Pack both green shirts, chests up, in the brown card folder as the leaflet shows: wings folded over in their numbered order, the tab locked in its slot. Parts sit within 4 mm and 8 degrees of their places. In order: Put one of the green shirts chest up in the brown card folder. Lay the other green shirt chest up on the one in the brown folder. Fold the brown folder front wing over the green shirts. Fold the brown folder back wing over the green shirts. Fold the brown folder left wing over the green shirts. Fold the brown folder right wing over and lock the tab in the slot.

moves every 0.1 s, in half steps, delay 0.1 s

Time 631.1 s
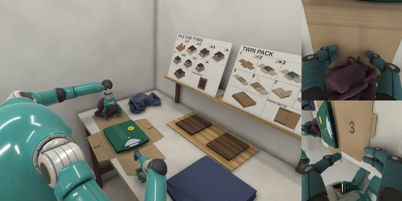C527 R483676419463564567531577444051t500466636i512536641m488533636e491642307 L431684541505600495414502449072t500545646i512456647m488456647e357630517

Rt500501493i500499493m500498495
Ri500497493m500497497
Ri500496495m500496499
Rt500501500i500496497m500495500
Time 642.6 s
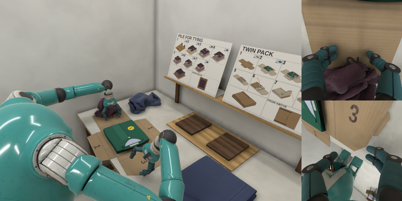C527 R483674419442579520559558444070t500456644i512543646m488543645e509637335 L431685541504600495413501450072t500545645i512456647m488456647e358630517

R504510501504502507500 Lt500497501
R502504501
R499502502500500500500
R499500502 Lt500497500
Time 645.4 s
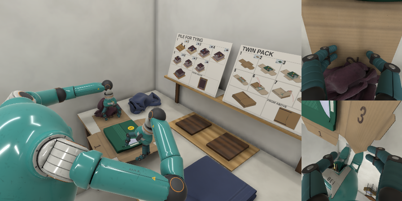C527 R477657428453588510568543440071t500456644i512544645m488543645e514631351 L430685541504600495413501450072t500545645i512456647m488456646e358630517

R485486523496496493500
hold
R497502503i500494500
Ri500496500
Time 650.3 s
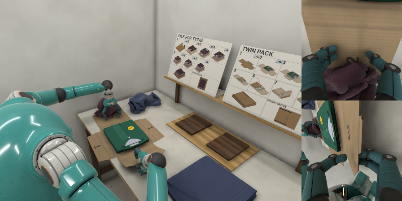C527 R483677428462564566533576444015t500482629i512514631m488514630e496644316 L431685541504600495413501450071t500545645i512456647m488457646e358630517

Rt500504500i500495500m500495500
Rt500504500i500495500m500495500
Rt500504500i500495500m500495500
Rt500504500i500495500m500495500 Lm500498500
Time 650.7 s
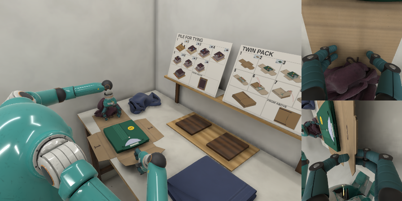C527 R483677428462564566533576444005t500487630i512508631m488508630e496644315 L431685541504600495413501450071t500545645i512456647m488457647e358630517

Rt500505500
Rt500502500i500499500 Lt500498501
Rt500505496i500495496m500496497
Rt500511491i500490492m500490493
Rt500516487i500486490m500487490
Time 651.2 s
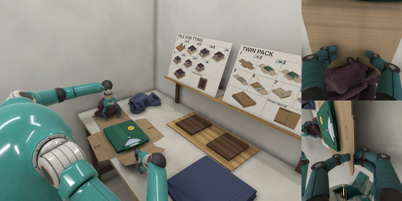C527 R482677428462564566532576444000t500489630i512505631m488505631e496644315 L431685541504600495413501450072t500545645i512456647m488456647e358630517

Rm500487491
Ri500486492m500487492 L498508501501498498500
L496500507501494496500
L492498514502490494500
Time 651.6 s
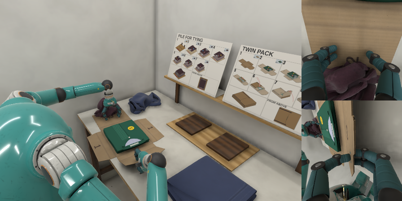C527 R482677428462564566532577445000t500490629i512505630m488505630e496645316 L430684541504600495414501449071t500544646i512456647m488455647e358630517

Rt500516488i500486491 L485498523501486496500t500499500m500501500
R501500498 L484500527501486498500t500501500
R504502495 L484500527501486498500
R509502490500498500500 L488500521501490498500
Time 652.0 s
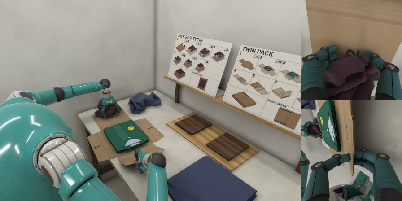C527 R483677428462564567532577445000t500490629i512504630m488504630e496645315 L428684545507600496419503442070t500544646i512456647m488455647e355630518

R513502483 L492502514
R517502478498498499500
R519502476 L499502502
R520502474 Lt500501499
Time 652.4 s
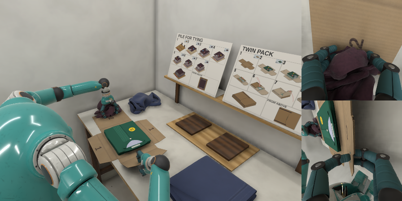C527 R486677424461564566533577445000t500490629i512504630m488504630e495643313 L426684548508600496421504438071t500545646i512456647m488456647e354629518

R520502473498498499500
R523502471
R523502471500498500500
R520500473501498498500 Lt500499500
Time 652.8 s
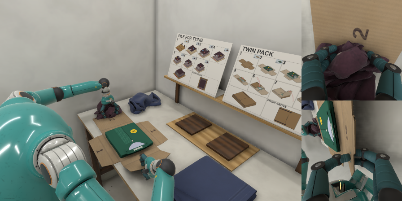C527 R489677419460564566533577445000t500490630i512505631m488504630e494640309 L426684548508600496421504438073t500546645i512456647m488456647e354629518

R519500476499498498500
R516500480m500486490
R513500483498498499500 Lt500497501
R510500488
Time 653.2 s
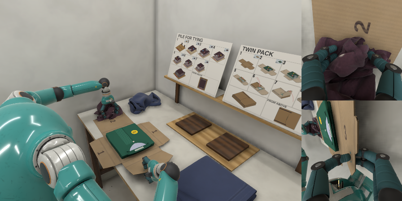C527 R492677415459564565534577446000t500490630i512505632m488505631e492639306 L426683548508600495422503438074t500547645i512456647m488456647e354629518

hold
R505500495 Lt500496501
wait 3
L497496503t500496500m500500499
L501484498
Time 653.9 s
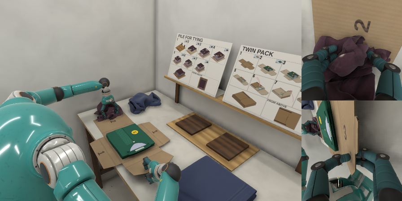C527 R493677414459563565534577446000t500489630i512505632m488505632e492639306 L426683548508600495422503438073t500546646i512456647m488456647e354629518

L505472489t500496500
L509466484t500498500m500500501
L507478490t500501500m500500501
Lt500503500
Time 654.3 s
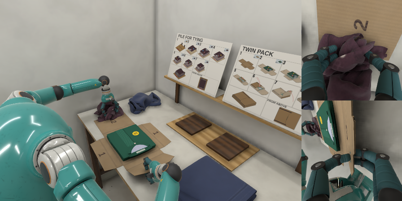C527 R494677414459564565534577446000t500490630i512504631m488504631e492639306 L427679546508600496422504438069t500542646i512456647m488456646e354627519

hold
hold
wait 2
Lt500505501i500495501m500495501
Lt500515502i500485502m500486502
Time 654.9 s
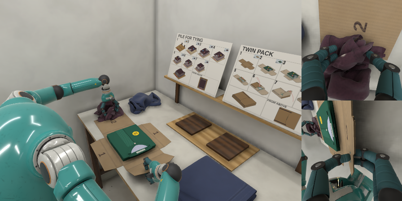C527 R494677414459564565534577446000t500490629i512504631m488504631e492639306 L428677546508600496421504438071t500545646i512456647m488456647e354626519

Lt500524501i500476501m500476501
Lt500522500i500476499m500476499
Lt500518498i500483498m500483498
Lt500508498m500491498
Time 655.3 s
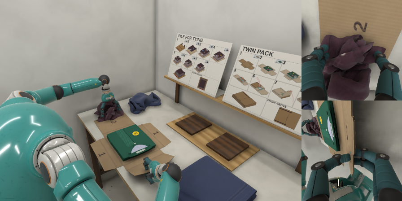C527 R494677414459564565534577446000t500490629i512504631m488504631e492639306 L428677546508600496421504438120t500569647i512432648m488432648e354626519

Lt500504499
hold
L501502498499502502500
L497516497499512504500
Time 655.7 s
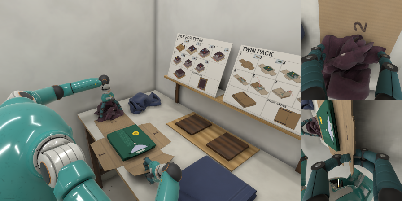C527 R494677414459564565534577446000t500490629i512504631m488504631e492639306 L428677546508600496421504438126t500575646i512426647m488426647e354626519

L493528496499520504500
L495530496499514504500
L498526499
L500516500
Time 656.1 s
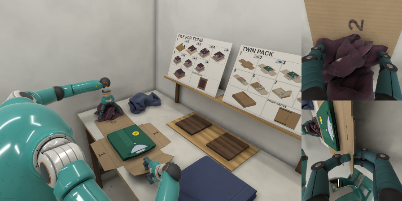C527 R494677414459564565534577446000t500490629i512504631m488504631e492639306 L427682545505600495416501446126t500575646i512426647m488426647e355628518

L500508500
hold
Lt500491500i500508500m500509500
L498504499t500487500i500512500m500512500
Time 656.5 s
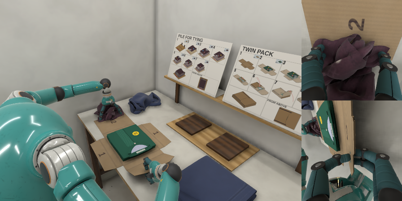C527 R494677414459564565534577446000t500490629i512504631m488504631e492639306 L427684545504600494415500447126t500576646i512426647m488426647e355628518

Lm500512500
L500502500501500498500t500489500i500510499m500511499
Lt500490501i500511500m500511500
Li500511500m500512500
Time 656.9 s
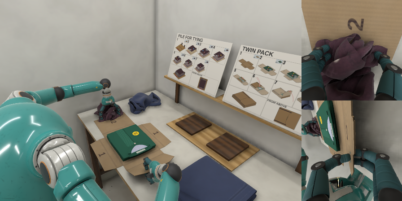C527 R494677414459564565534577446000t500490629i512504631m488504631e492639306 L426684545504600494415500447109t500565645i512438647m488439647e355629518

Lt500492500i500510500m500505500
Rt500516489m500486489 Lt500491500i500505500m500505500
Lt500490500i500505500m500504500
Lt500494501i500504500m500505500
